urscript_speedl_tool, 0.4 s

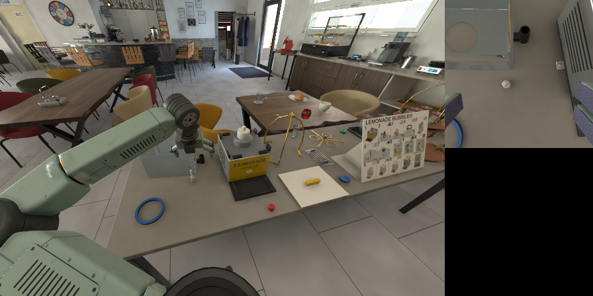R -111 387 446, -4 92 39, 99 -1 11, 120. Base. Camera 579, 0 62 78, 100 0 0

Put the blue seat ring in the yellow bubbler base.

speedl(in_tool([-0.131, -0.200, 0.053, 0.19, -0.16, -0.55]), a=5)
rq_move(0)
set_base([0.000, 0.000, 0.000])
